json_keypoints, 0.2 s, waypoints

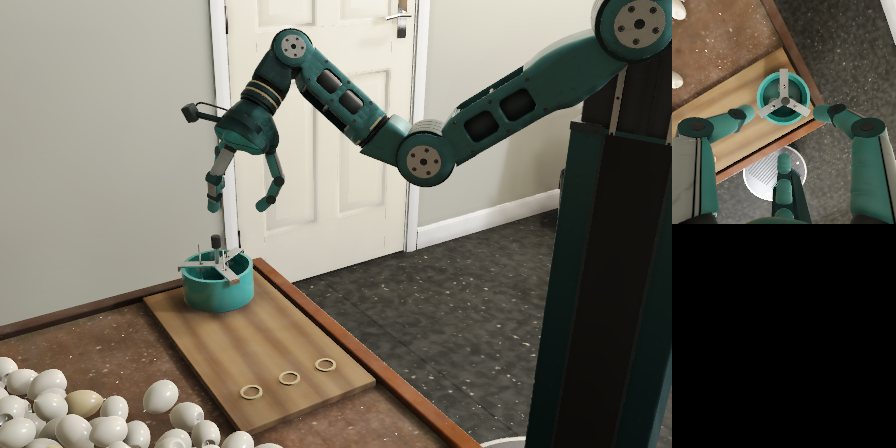R 375 -493 200, 14 -24 -96, -98 -20 -9, 78, tips 0 -47 153, 41 23 153, -41 24 153. Camera 1100 284 624, -72 -56 -41, -62 79 0
{"arm": {"points": [358.0, -464.2, 315.6, 422.8, -483.1, 204.9, 326.9, -502.9, 195.8], "thumb": [0.0, -47.5, 152.7], "index": [40.6, 23.5, 152.6], "middle": [-41.5, 24.0, 152.5]}}

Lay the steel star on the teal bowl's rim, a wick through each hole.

{"arm": {"points": [344.6, -441.3, 322.8, 416.6, -469.1, 217.9, 318.8, -490.6, 205.1], "thumb": [0.0, -48.9, 152.7], "index": [41.0, 23.9, 152.5], "middle": [-42.7, 24.8, 152.5]}}
